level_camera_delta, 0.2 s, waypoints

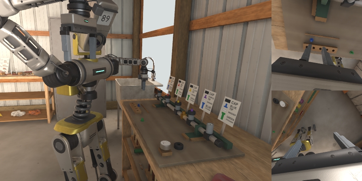R -175 32 590, 0 100 0, -40 0 -92, 110. L 68 321 1424, 0 100 0, 16 0 -99, 35. Base. Camera 499, 1 23 97, 100 -2 0

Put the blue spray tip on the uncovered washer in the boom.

R500500500500500500500 L500500500500500500500 B500500534
